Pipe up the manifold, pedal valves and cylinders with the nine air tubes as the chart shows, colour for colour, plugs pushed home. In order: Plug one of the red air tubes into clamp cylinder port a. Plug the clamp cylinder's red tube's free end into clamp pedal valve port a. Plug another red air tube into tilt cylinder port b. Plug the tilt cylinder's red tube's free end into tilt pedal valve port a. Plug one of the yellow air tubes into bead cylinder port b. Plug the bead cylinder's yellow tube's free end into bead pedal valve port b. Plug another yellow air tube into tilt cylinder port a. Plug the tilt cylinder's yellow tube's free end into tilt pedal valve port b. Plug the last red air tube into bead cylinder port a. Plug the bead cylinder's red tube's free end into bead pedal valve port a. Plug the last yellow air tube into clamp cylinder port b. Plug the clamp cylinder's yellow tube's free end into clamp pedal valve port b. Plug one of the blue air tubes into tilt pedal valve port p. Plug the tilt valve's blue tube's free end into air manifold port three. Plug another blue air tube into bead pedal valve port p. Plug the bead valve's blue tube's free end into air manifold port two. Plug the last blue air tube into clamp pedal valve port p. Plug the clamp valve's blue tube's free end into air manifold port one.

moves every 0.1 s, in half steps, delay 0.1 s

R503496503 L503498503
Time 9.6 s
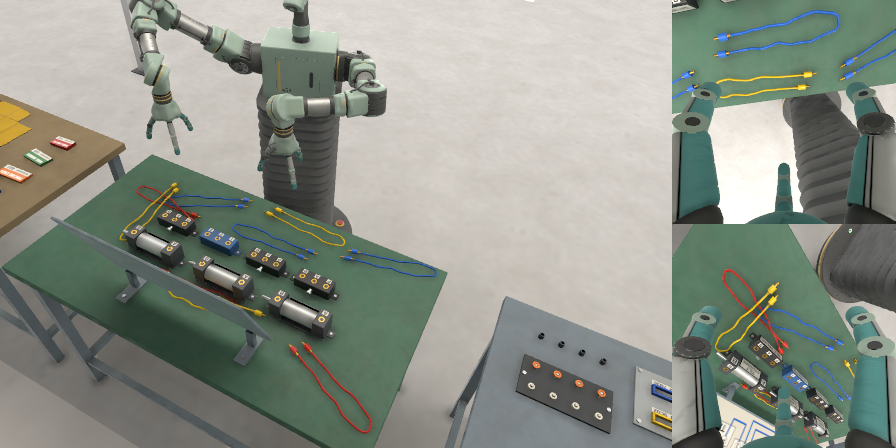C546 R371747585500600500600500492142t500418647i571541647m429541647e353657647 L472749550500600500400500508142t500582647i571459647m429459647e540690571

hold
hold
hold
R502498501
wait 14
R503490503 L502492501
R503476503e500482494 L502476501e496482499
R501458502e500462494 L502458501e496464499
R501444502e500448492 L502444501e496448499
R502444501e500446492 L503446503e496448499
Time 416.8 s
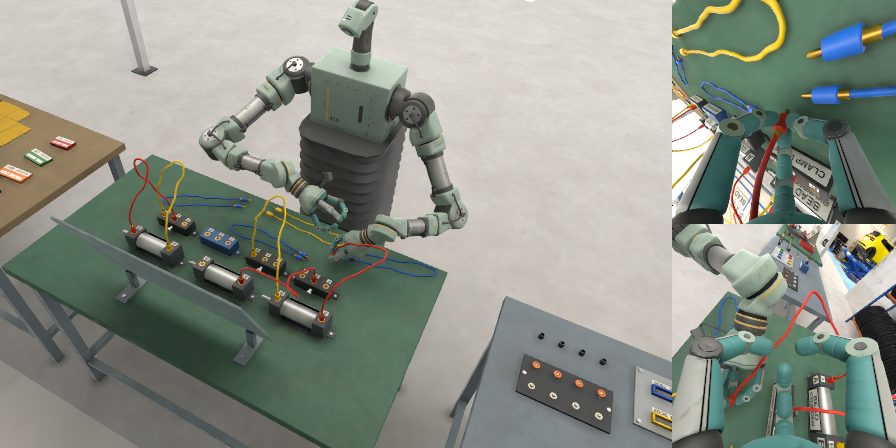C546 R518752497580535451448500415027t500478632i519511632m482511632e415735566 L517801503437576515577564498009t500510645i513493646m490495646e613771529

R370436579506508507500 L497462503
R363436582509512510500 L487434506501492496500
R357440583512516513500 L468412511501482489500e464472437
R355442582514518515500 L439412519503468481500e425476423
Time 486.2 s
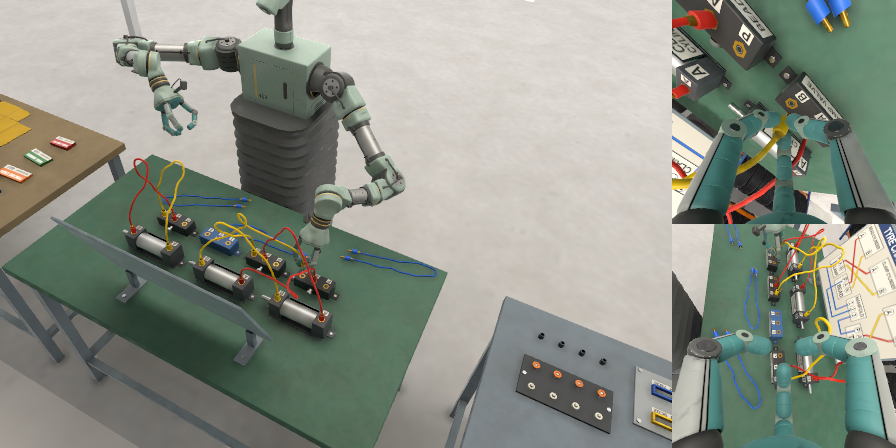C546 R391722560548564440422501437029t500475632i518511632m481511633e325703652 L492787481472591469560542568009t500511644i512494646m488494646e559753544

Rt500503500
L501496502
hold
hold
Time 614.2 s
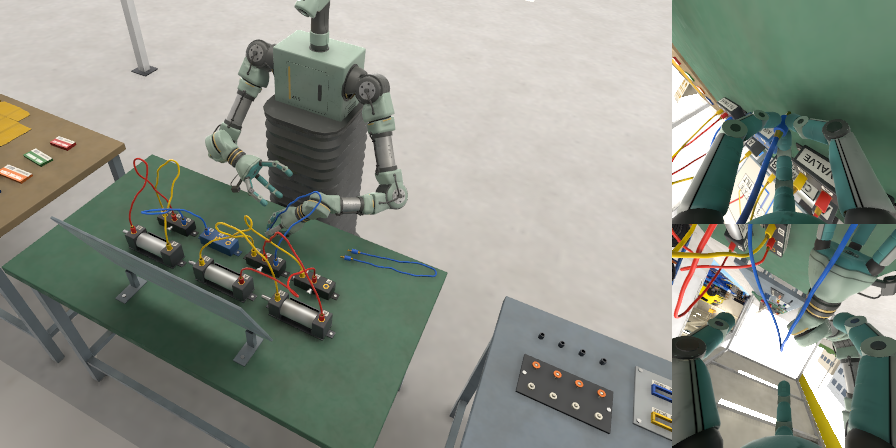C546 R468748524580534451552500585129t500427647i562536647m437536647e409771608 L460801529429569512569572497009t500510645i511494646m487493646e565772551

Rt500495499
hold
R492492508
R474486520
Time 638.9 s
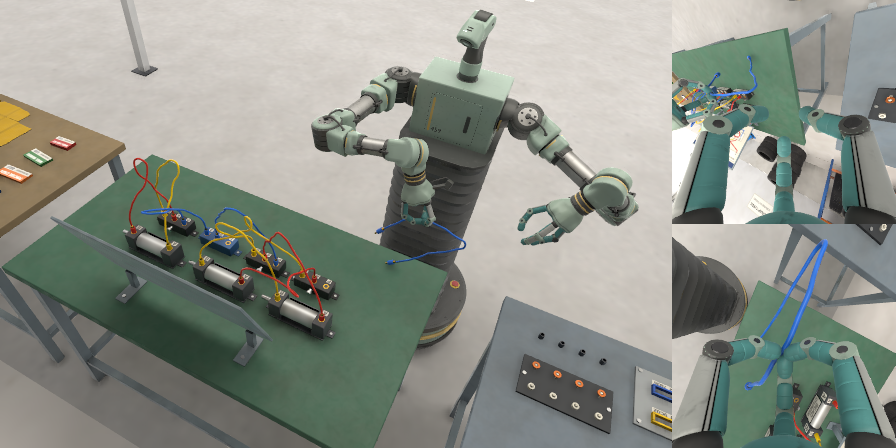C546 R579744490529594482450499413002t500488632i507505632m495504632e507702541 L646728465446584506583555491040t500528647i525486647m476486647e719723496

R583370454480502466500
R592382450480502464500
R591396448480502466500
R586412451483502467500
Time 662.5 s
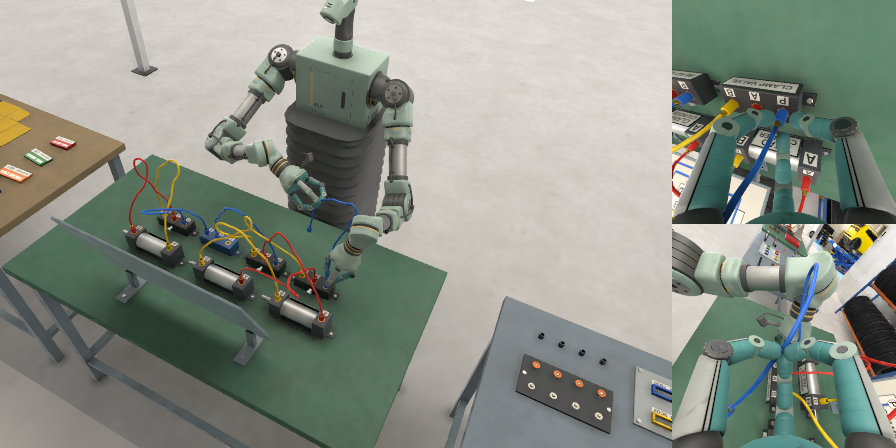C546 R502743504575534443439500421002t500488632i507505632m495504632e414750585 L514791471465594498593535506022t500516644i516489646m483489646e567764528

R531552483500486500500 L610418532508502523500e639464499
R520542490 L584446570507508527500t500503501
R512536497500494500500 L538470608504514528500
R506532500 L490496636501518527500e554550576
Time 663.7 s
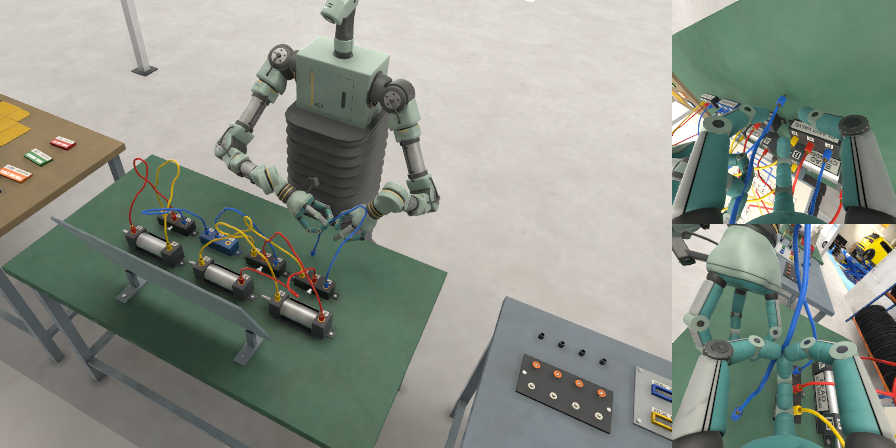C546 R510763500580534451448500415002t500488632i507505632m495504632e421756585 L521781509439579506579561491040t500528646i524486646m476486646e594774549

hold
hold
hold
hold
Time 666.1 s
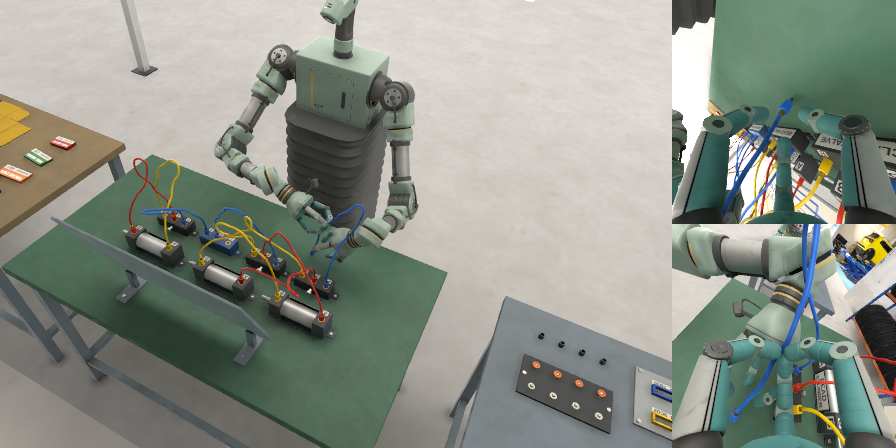C546 R509764500580534451448500415002t500488632i507505632m495504632e421756585 L506794504440571537558570458040t500528646i524486646m476486646e574774542

L456544527
L470530521
hold
hold
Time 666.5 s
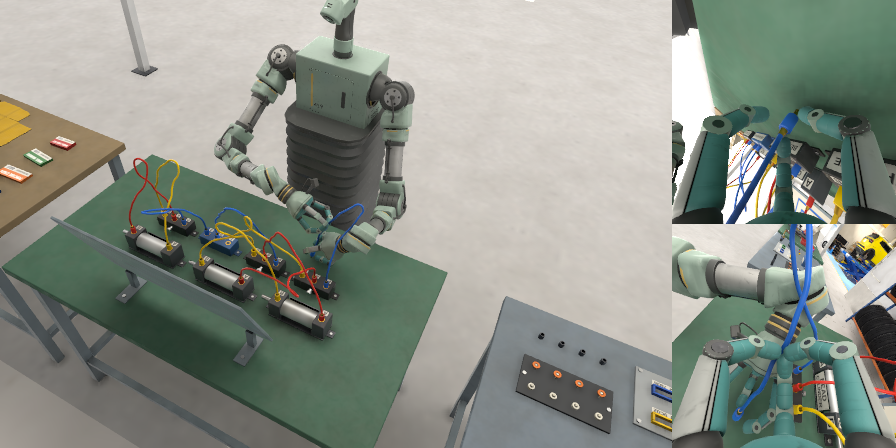C546 R509763500580534451448500415002t500488633i507505632m495504632e421756585 L499801507441571539555571455040t500528646i524486646m476486646e565777545

hold
hold
hold
L499498498t500496500i496502500m503502500
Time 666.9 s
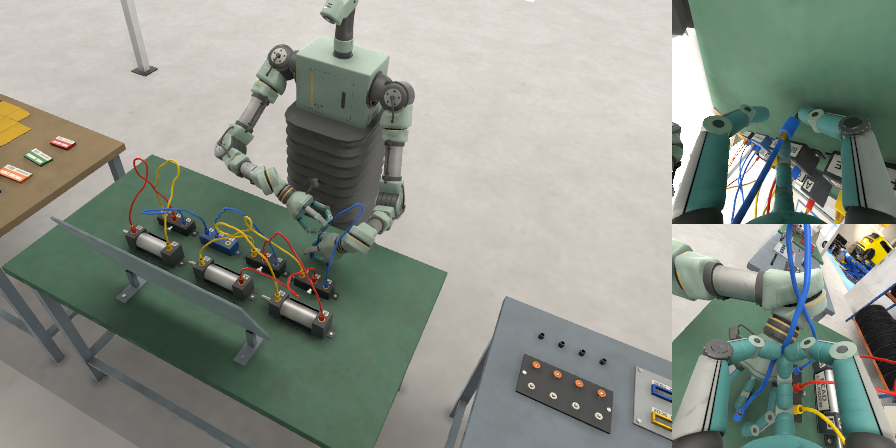C546 R509764500580534451448500415002t500488633i507505632m495504632e421756585 L499802508441571539555571455040t500528646i524486646m476486646e564778546

L500500492
Lt500496500i496502500m503502500
Lt500496500i496502500m504502500
Lt500496500i496502500
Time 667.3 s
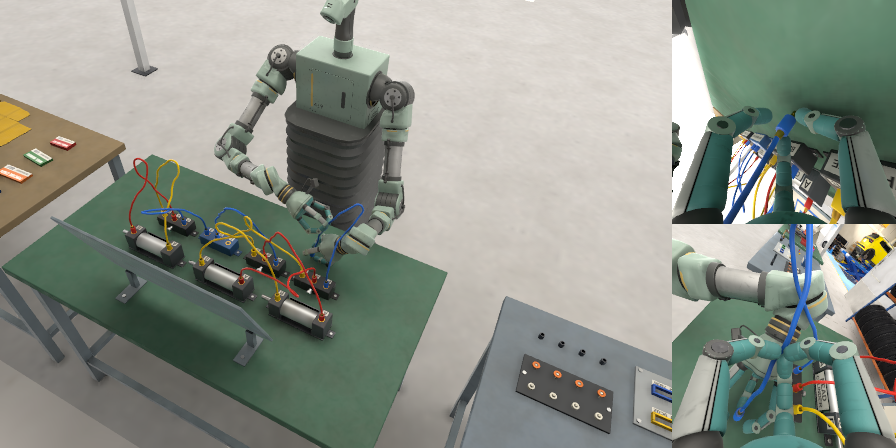C546 R509764500580534451448500415002t500488633i507505632m495504632e421756585 L499802506441571539555571455032t500523646i520488646m479488646e563778545

Lt500496500i496502500m504502500
Lt500496500i496503500m504502500
Lt500496500i496503500m504502500
Lt500496500i496503500m504502500
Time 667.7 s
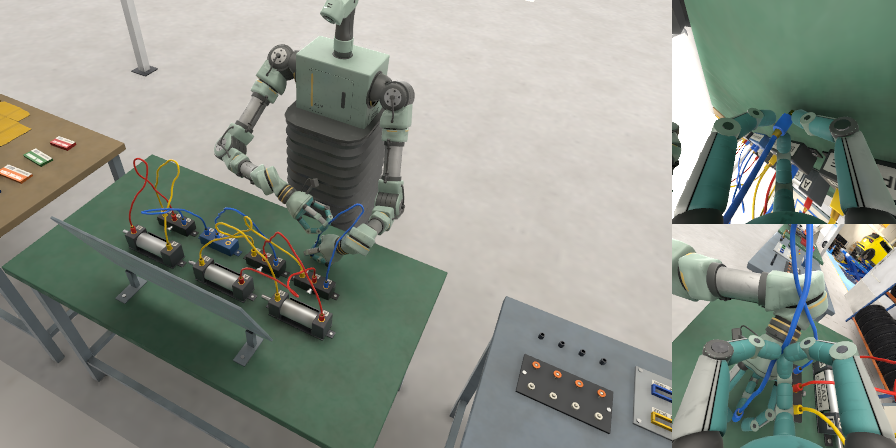C546 R509764500580534451448500415002t500488633i507505632m495504632e421756585 L499802506441571539555571455023t500519646i516490646m482490646e563777545

Lt500496500i496502500m504502500
Lt500496500i496502500m504503500
Lt500498500i500500499m499500500
Lt500491495i487508492m513508493
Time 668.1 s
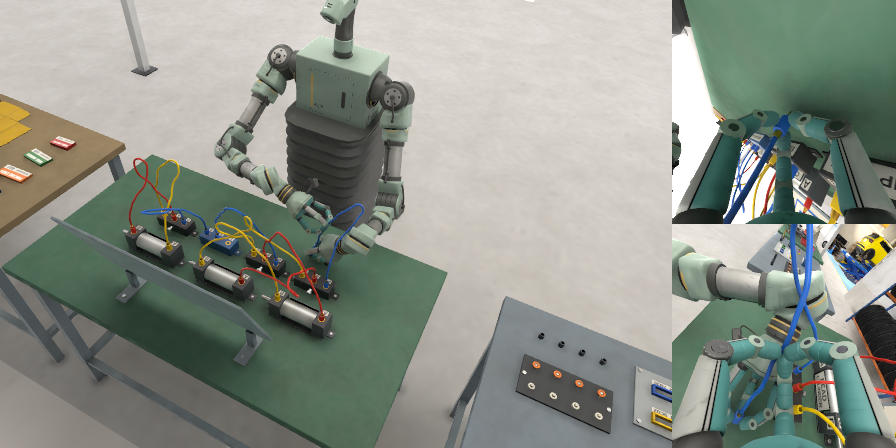C546 R509764500580534451448500415002t500488633i507505632m495504632e421756585 L499802506441571539555571455015t500514647i513493647m486491647e563777545

Lt500481488i475514481m525515482
Lt500474483i468518473m533519473
Lt500476484i469517474
Lt500477485i469516475
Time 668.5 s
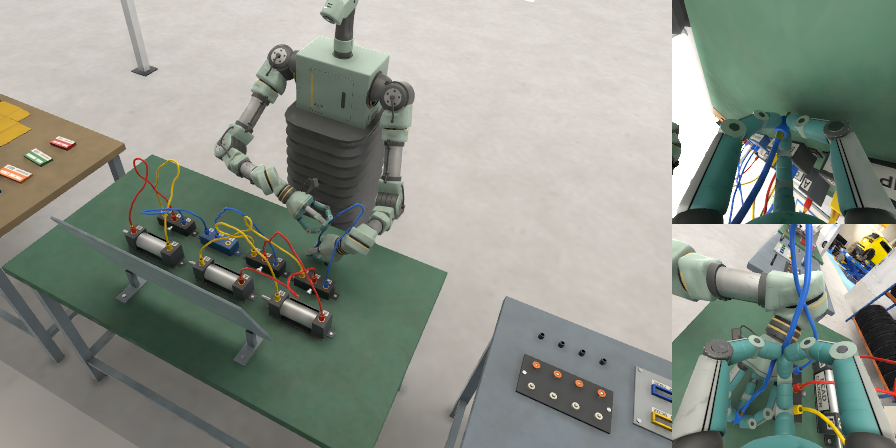C546 R509764500580534451448500415002t500488633i507505632m495504632e421756585 L499802506441571539555570455010t500511645i511495645m487493646e563777545

Lm532517474
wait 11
Li469515476m533517473
hold
hold
hold
hold
Rt500505497
hold
hold
hold
hold
Li468514476
Rt500503498i497498497m502498498
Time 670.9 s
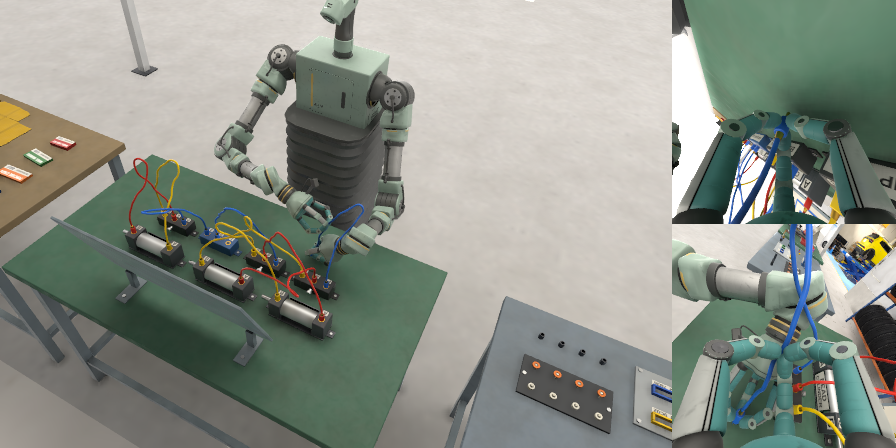C546 R509764500580534451448500415002t500488633i507504632m495504632e421756585 L499802506441571539555570455009t500511645i511494645m487492646e563777545

Rt500498499i503501499m495502500
Rt500492500i510505501m488506501
Rt500491500i512506501m487507501
Ri509505501
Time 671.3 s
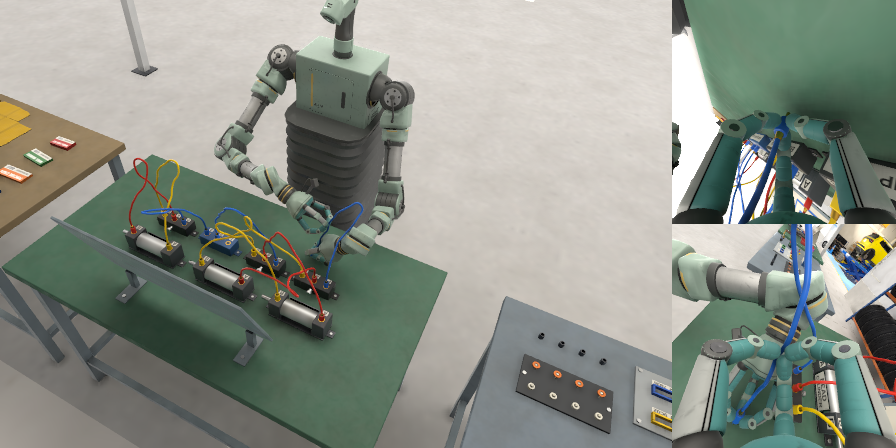C546 R509764500580534451448500415008t500485632i510506632m491505632e421756585 L499802506441571539555570455009t500511645i511494645m487492646e563777545

hold
hold
Lt500478486i468514476m534517472
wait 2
R487488512
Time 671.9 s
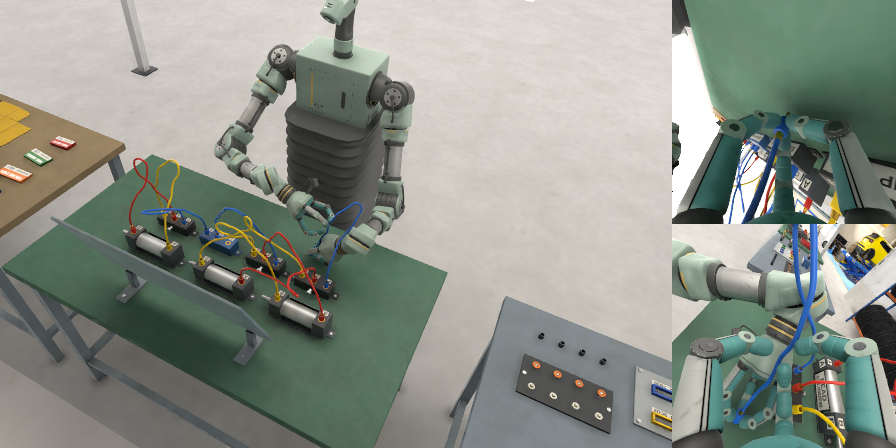C546 R509764500580534451448500415027t500478633i519511633m482511632e421756585 L499802506441571539555570455009t500511644i511494645m487492646e563777545

R467478524
R436460540e448486535
R412442558502502499500e425476550
R391426570505506505500e406458559 L499482502
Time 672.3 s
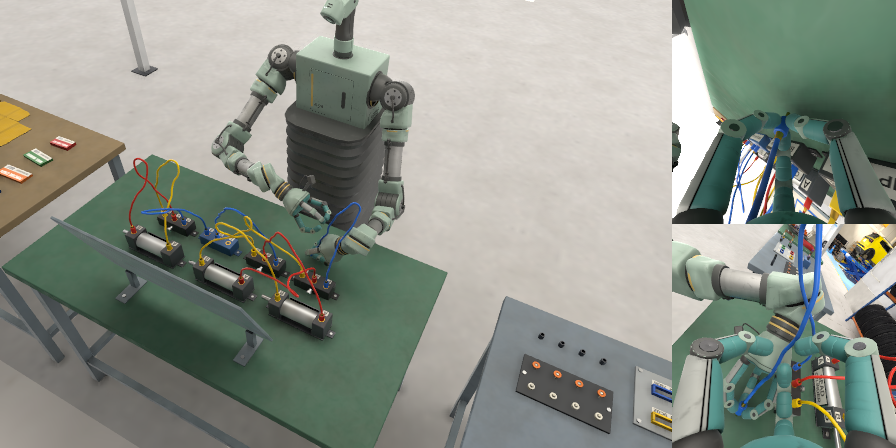C546 R507762502580534451448500415027t500478633i519511633m482511632e417755587 L499802506441571539555571455009t500511644i511494645m487492646e563777545

R379414573509512510500 L499458502
R375404574515518517500 L499428502500490494500e522478467
R375400572518524520500 L495406504502478485500e529470457
R376396570521528523500 L491410507505462474500e528470459
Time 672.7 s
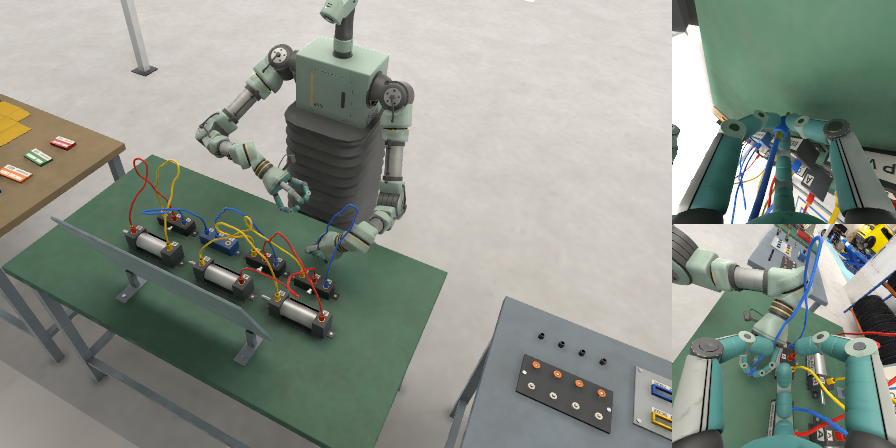C546 R487749513576540448443501418027t500478633i519511633m482511632e402747597 L498798506441571538556570456009t500511644i511494645m487492646e565776543

R376396568521530523500 L486432510505450467500
R379398565521530523500 L485458513506438463500t500479487i468513476m534517471
R388406562518528522500 L482474511504432463500
R407420553516524519500 L482480511503428466500e499486482
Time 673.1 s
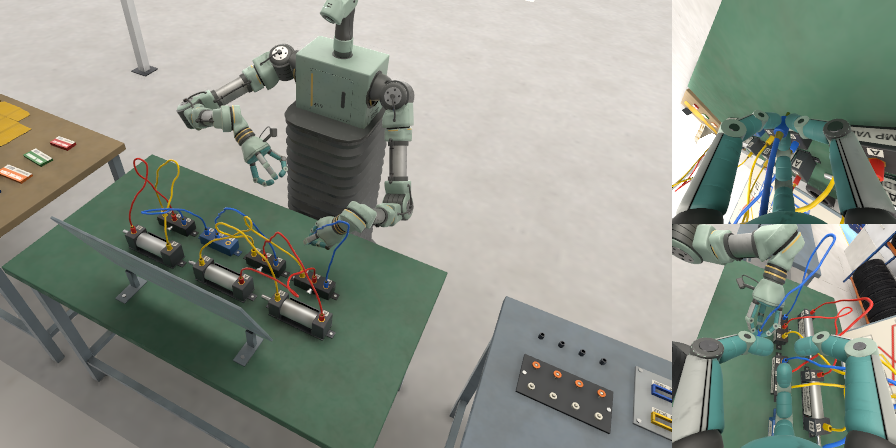C546 R469736522563552443432502426027t500478633i519511633m481511632e387729605 L497787507445578529572562470009t500511644i511494645m487492646e570772538

R428438541512520513500 L482482511502426468500e492484479
R454458527 L482484511500426471500e487482477
R473476516504508505500 L482484509499424475500e484478473
R490488507 L484484509496428478500e482478472
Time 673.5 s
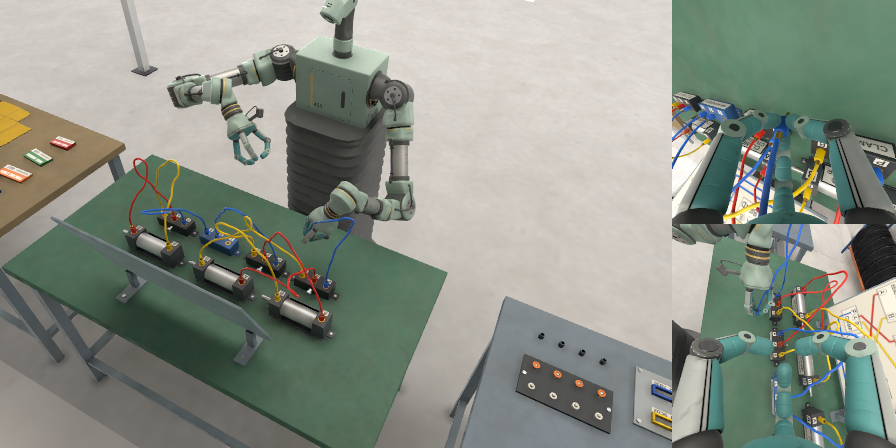C546 R453724530550563440423501437027t500478633i519511633m481511632e381716612 L494784508455589508589545507009t500511644i511494645m488492645e570770535

L486486508495432483500
L488488508494444487500t500477485i469518474m531519474
L491490507496456493500
L495492505496470495500
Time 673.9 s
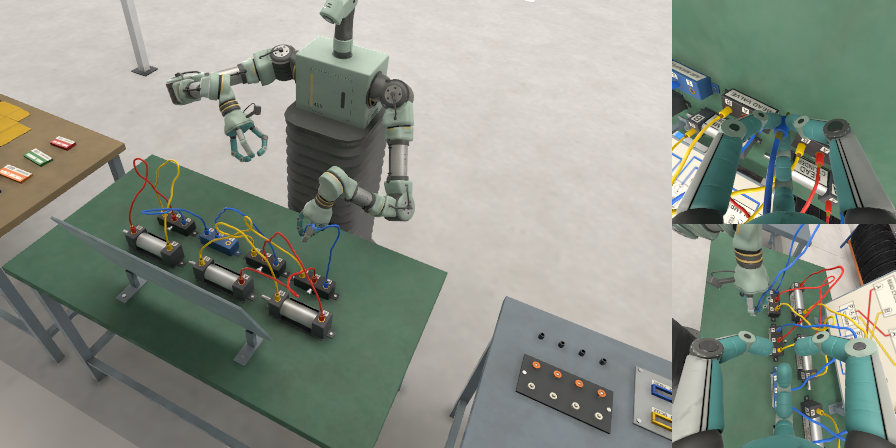C546 R451722530548564440422500438027t500478633i519511633m481511632e380715612 L492783508464593492586536536009t500511644i511494645m488492646e568766530

hold
hold
hold
hold
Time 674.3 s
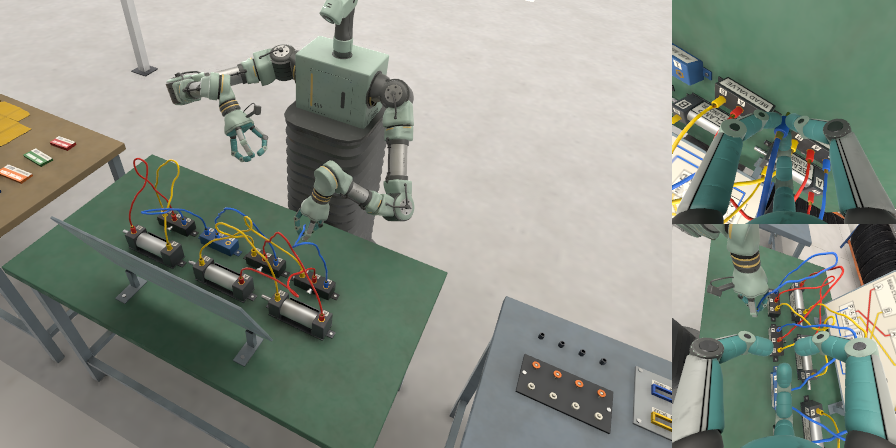C546 R451722530548564440422500438027t500478633i519511633m481511632e380715612 L491782508469594485580534549009t500511645i511495645m487493646e567764528

hold
hold
hold
hold
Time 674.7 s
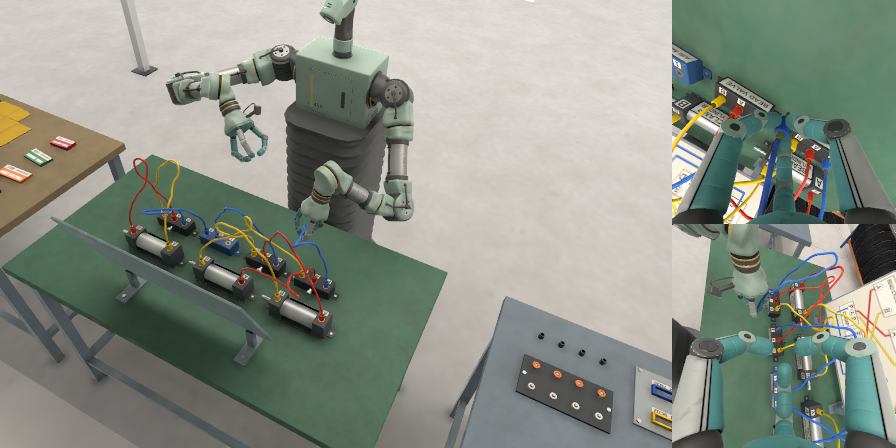C546 R451722530548564440422500438027t500478633i519511633m481511632e380715612 L491782508469594485580534549009t500511645i511495645m487493646e567764528

R504496501 L502498501
hold
hold
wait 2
L502496501 B500496500
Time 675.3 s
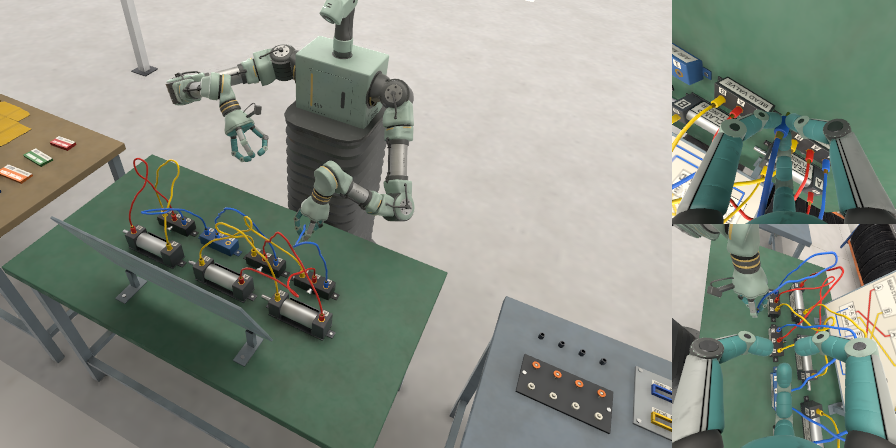C546 R451722530548564440422500438027t500478633i519511633m481511632e380715612 L491782508469594485580534549009t500511645i511495645m487493646e567764528

B500487500
R499498504 L501496502500498500500 B500474500
B500462500
B500452500
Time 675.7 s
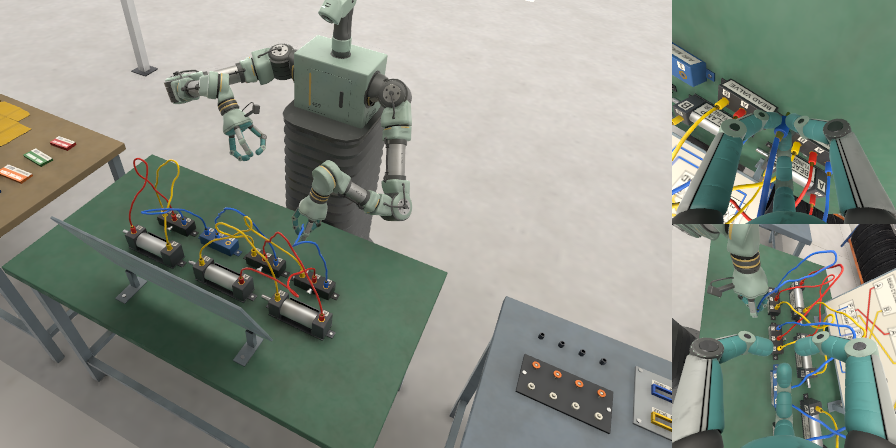C546 R450722531547564440422500438027t500478633i519511633m481511632e375715614 L489782509469594485580534549009t500511645i511495645m487493646e562764531

B500446500
B500443500
B500444500
B500447500
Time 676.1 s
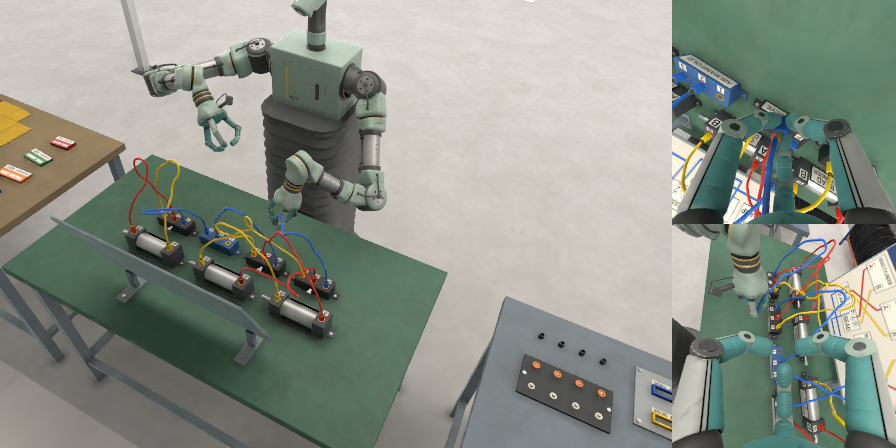C546 R426722543548564440422500438027t500478633i519511633m481511632e356715625 L466782521469594485580534550009t500511645i511495645m487493646e542764540

B500454500
B500464500
B500475500
B500488500
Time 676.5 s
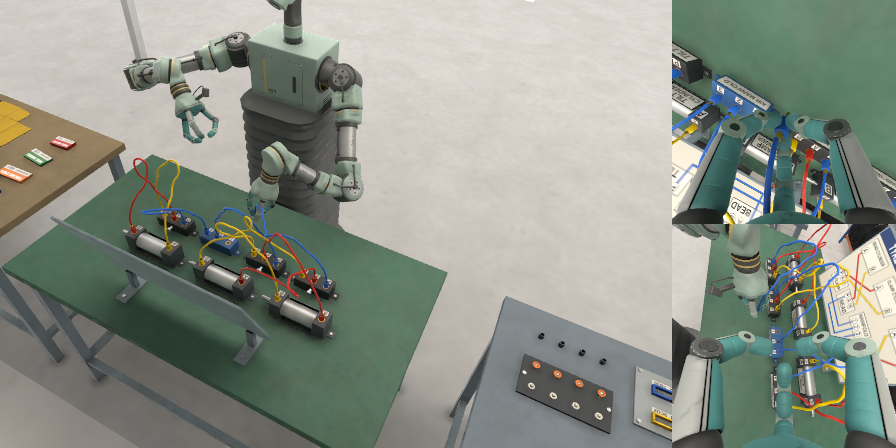C546 R408722552548564440422500438027t500478633i519511633m481511632e338715633 L448782530470594485580534550009t500511645i511495645m487493646e525764549

L508498498
hold
hold
hold
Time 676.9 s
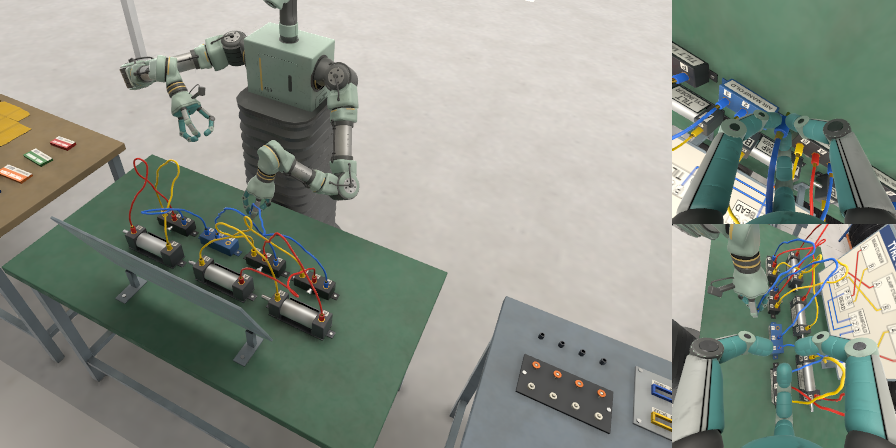C546 R406722553548564440422500438027t500478633i519511633m481511632e335715633 L446782531469594485580534550009t500511645i511495645m487493646e523764551

hold
hold
hold
hold
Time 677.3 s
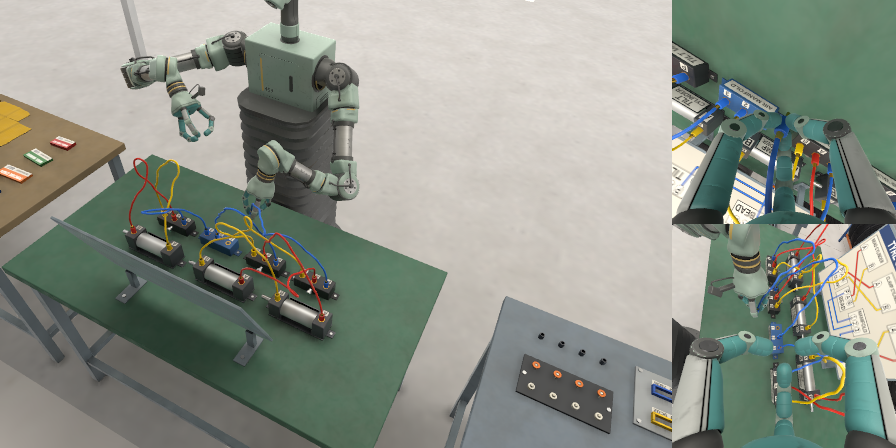C546 R406722553548564440422500438027t500478633i519511633m481511632e335715634 L445782531469594485580534550009t500511645i511495645m487493646e522764551

hold
hold
hold
hold
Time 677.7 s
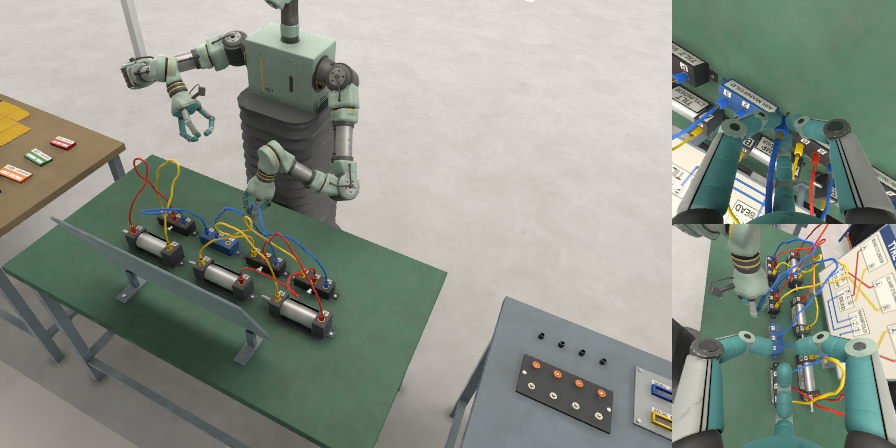C546 R406722553548564440422500438027t500478633i519511633m481511632e335715634 L446782531469594485580534550009t500511645i511495645m487493646e522764551

L486502487499496498500
L469506471498490499500
L447512452498482499500
L433516438496478499500e411506510
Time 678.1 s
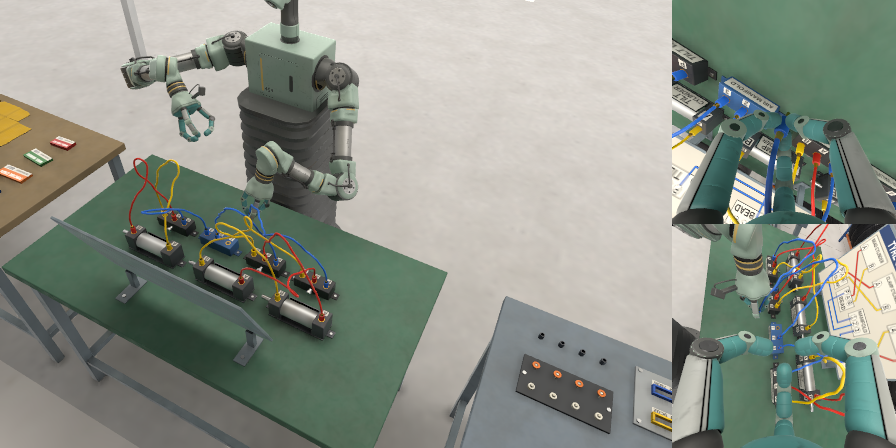C546 R406722553548564440422500438027t500478633i519511633m481511632e335715634 L445782530470594485579534551009t500511645i511495645m487493646e520764550

L426516433495476497500e404502512
L428516435495476497500
L441512446495480497500
L455508458496484499500
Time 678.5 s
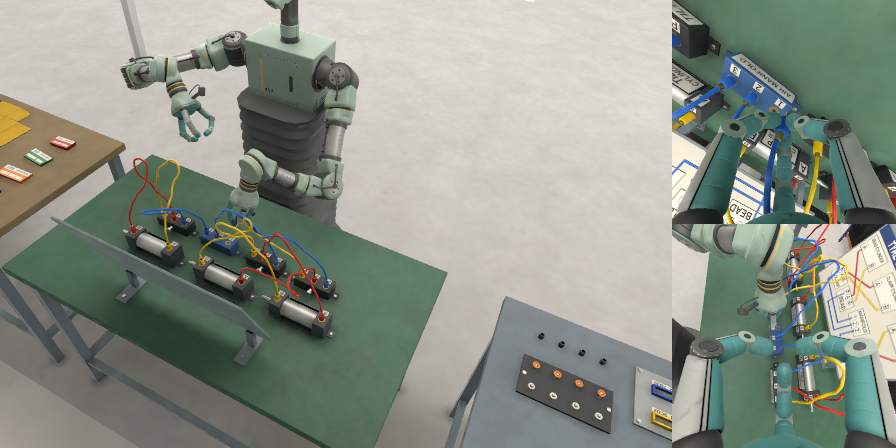C546 R406722553548564440422500438027t500478633i519511633m481511632e335715634 L433785518473594479573534560009t500511645i511495645m487493646e506764552

L474504474496490501500
hold
hold
hold
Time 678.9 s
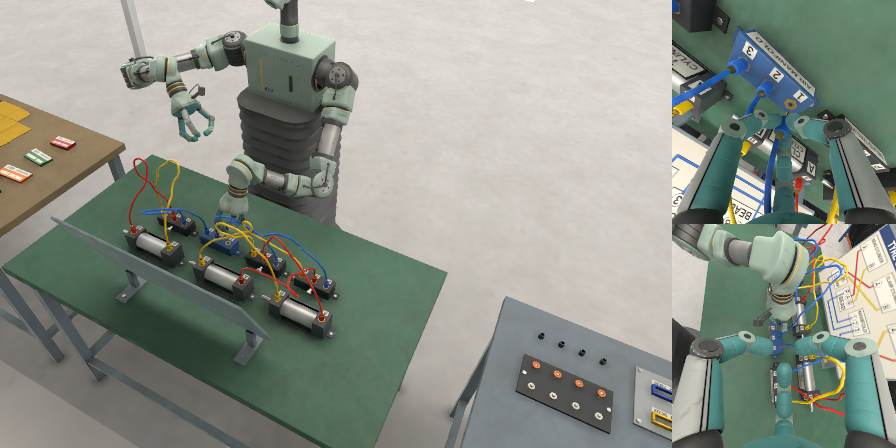C546 R406722553548564440422500438027t500478633i519511633m481511632e335715634 L427787513475594476568534565009t500511645i511495645m487493646e500763552

hold
hold
hold
L500512500499500498500
L499524498501500496500
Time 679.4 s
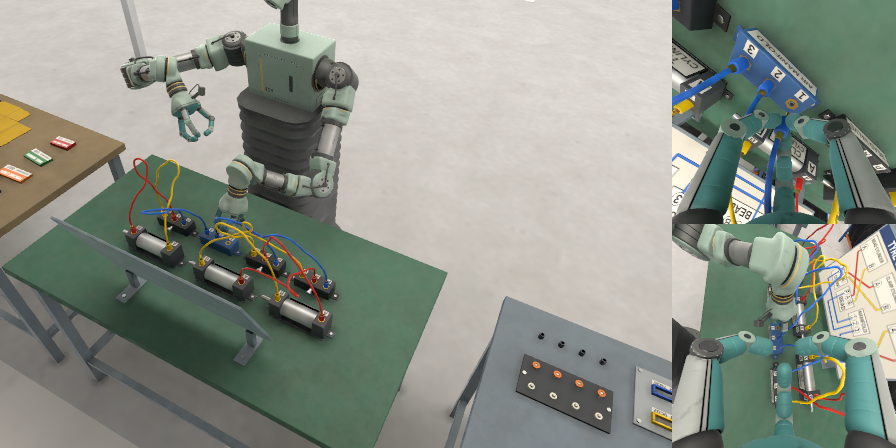C546 R406722553548564440422500438027t500478633i519511633m481511632e335715634 L427787513475594476568535565009t500511645i511495645m487493646e500763552

L498530501
L500526500
L501520502
L502516501
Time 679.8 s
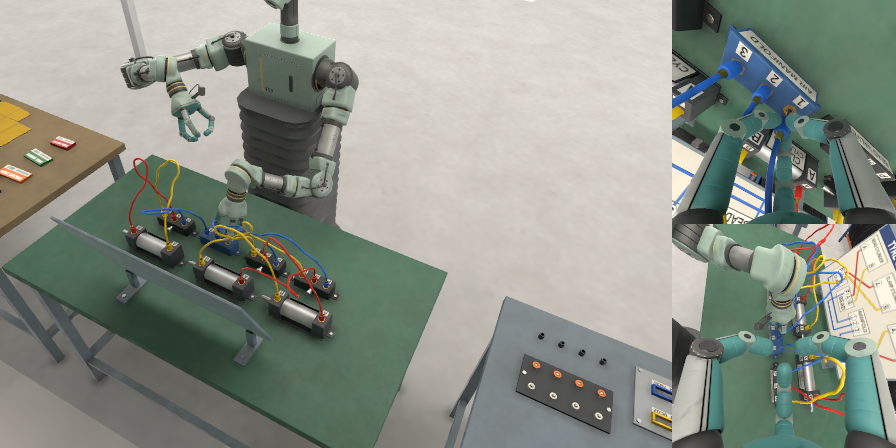C546 R406722553548564440422500438027t500478633i519511633m481511632e335715634 L426791512477594476569533565009t500511645i511495645m487493646e499764553

L502512501
L502510501
L502508501
hold
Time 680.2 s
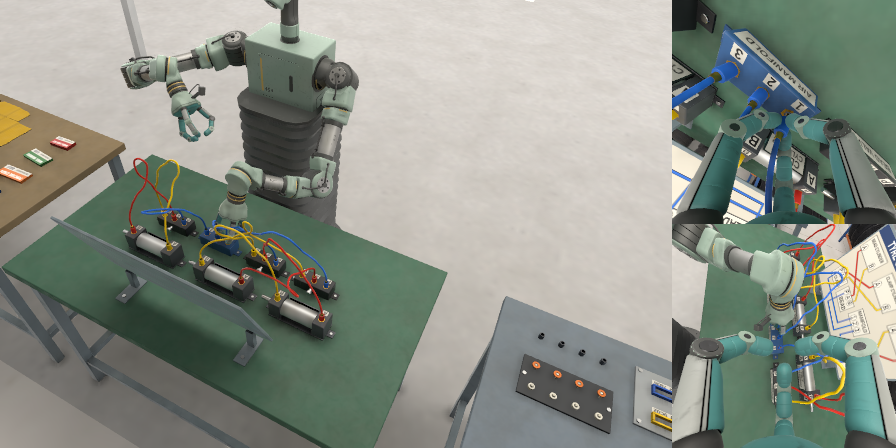C546 R406722553548564440422500438027t500478633i519511633m481511632e335715634 L427794512477594476569533565009t500511644i511494645m487493646e500764553

L502504501
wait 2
L502510501
L503518503
L505524503
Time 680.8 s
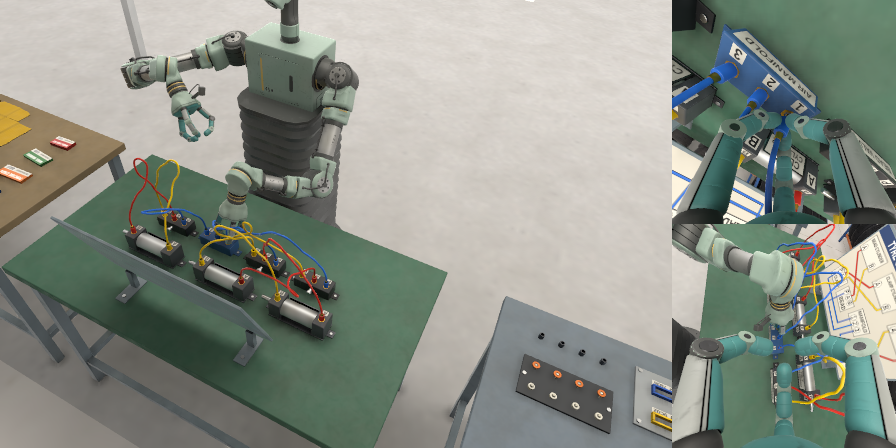C546 R406722553548564440422500438027t500478633i519511633m481511632e335715634 L426794512477594476569533565009t500511644i511494645m487493646e500764554

L505524503
L505526503
L505530503
L505532503
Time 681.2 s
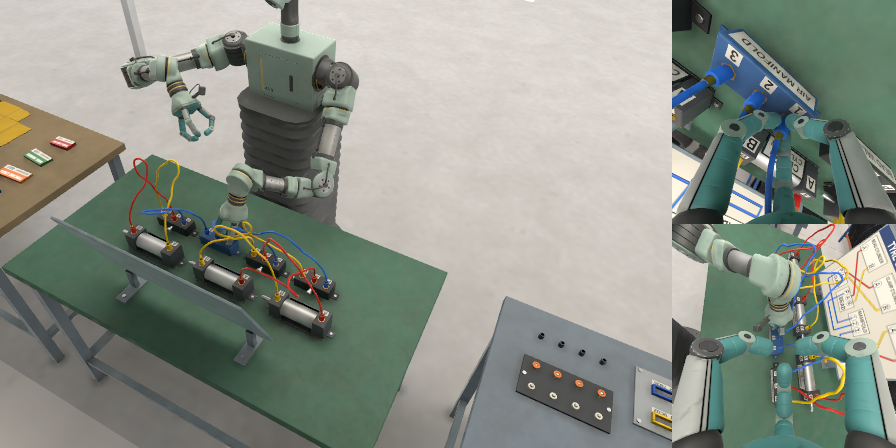C546 R406722553548564440422500438027t500478633i519511633m481511632e335715634 L427796512476594475568534564009t500510644i511494645m487492645e500765554

L505532503
hold
hold
hold
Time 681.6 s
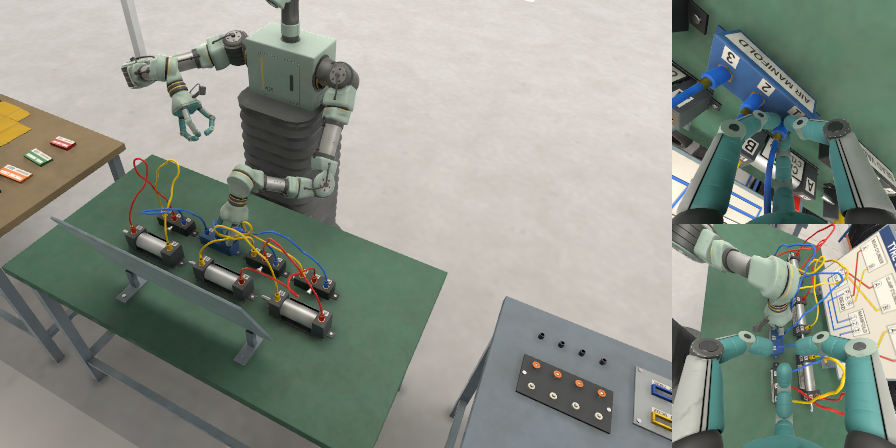C546 R407722553548564440422500438027t500478633i519511633m481511632e335715634 L427797513476594475568535564009t500509643i511493645m487491646e501766554

hold
L505526503
L505524505
hold
L507524504
L507526504
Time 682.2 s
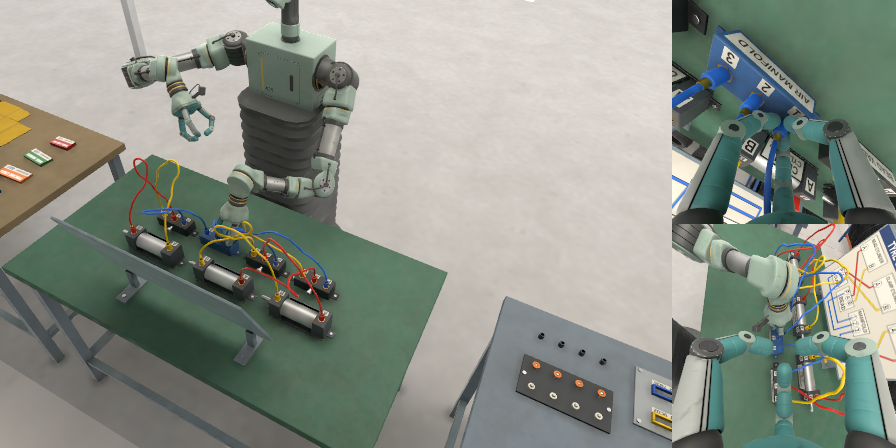C546 R406722553548564440422500438027t500478633i519511633m481511632e335715634 L427797513476594475568535564009t500508643i511493645m487491646e501766555

L507528504
hold
hold
hold
L505514503t500484490i473517478m528518478
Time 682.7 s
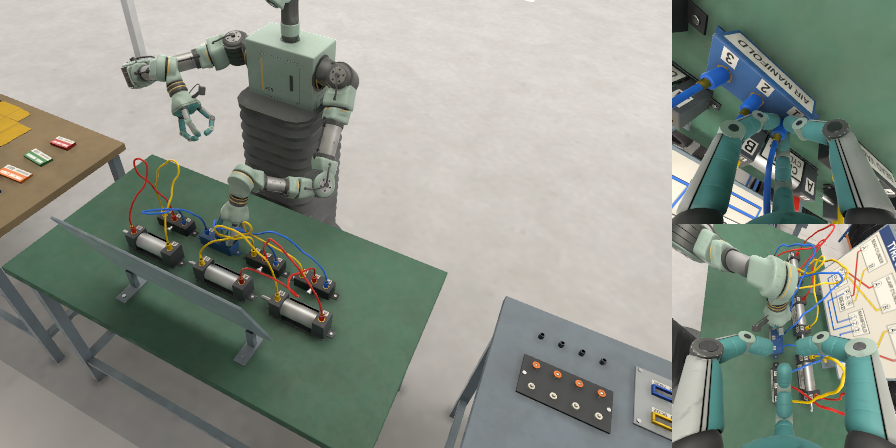C546 R406722553548564440422500438027t500478633i519511633m481511632e335715634 L427797513476594475568535564009t500508642i511492645m487491646e501766555

L505500503t500498498i487509491m514510490
L505498503t500514503i506498500m496500499
L507494504t500520504i513494502m489496501
L513474511t500521505i515492503m488494502
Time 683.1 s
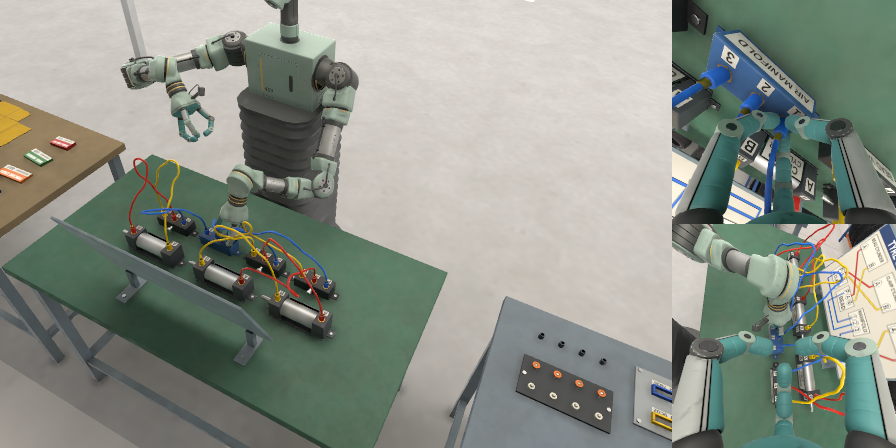C546 R406722553548564440422500438027t500478633i519511633m481511632e335715634 L427797513476594476569534565011t500510642i512493644m486491645e501766554

L520450519t500522506i515492503m488494502
L533426538t500519505i512493502m494497501
L551408556499500502500t500508501i506496500m499500500
L569402576t500497500i499500500m502501500e574458446
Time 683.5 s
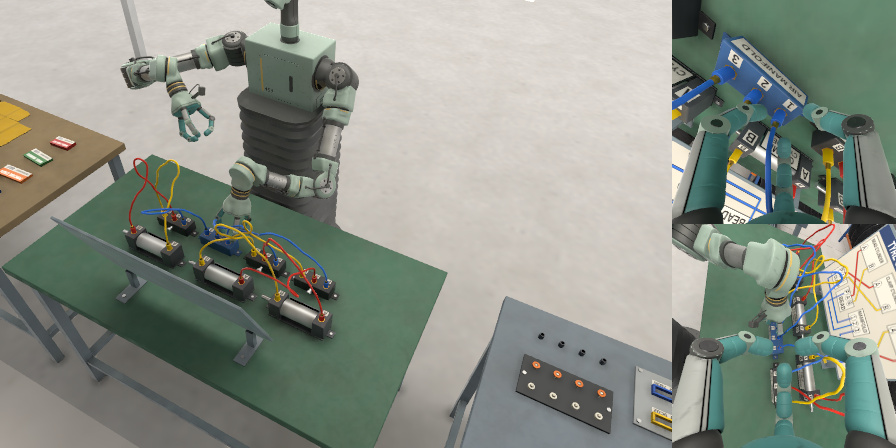C546 R406722553548564440422500438027t500478633i519511633m481511632e335715634 L430789516477594476569533565049t500535648i528484647m473485647e502765553

L584404593499500502500t500493499i496502500e602422418
L588402600i496502500e608378395
L591400604t500497499e594356397
L593392597e576344408
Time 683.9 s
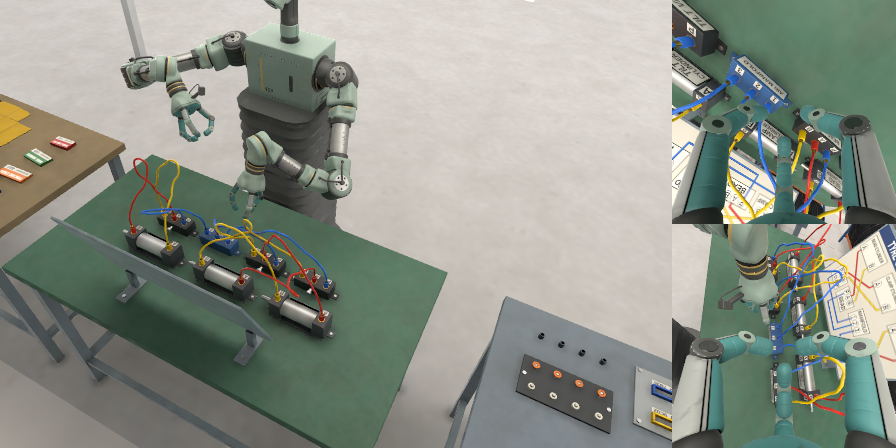C546 R406722553548564440422500438027t500478633i519511633m481511632e335715634 L441774530475593474568536564042t500529647i525485647m475486647e515756543

L596390585505500496500e565344426
L593392568e559354444
L587400553505500495500e553366458
L570418535e544394473
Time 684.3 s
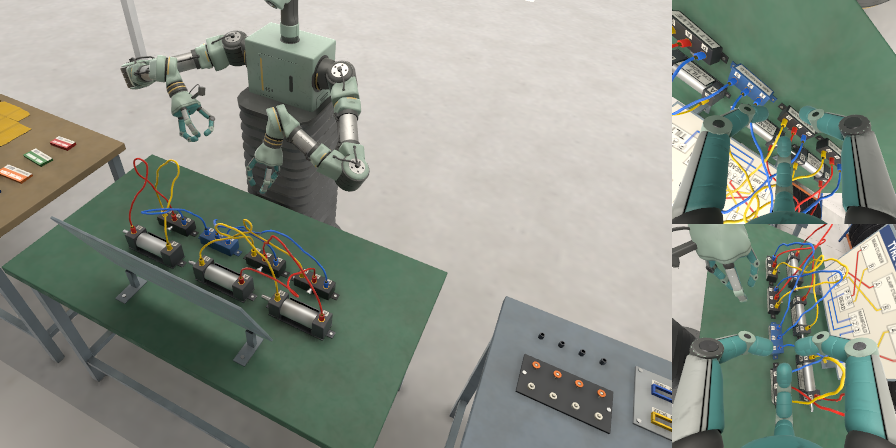C546 R406722553548564440422500438027t500478633i519511633m481511632e335715634 L455757542475594475568535564041t500528647i525485647m475486647e527732530

L551438521e533424485
L530460510e517456495
L516478504
hold
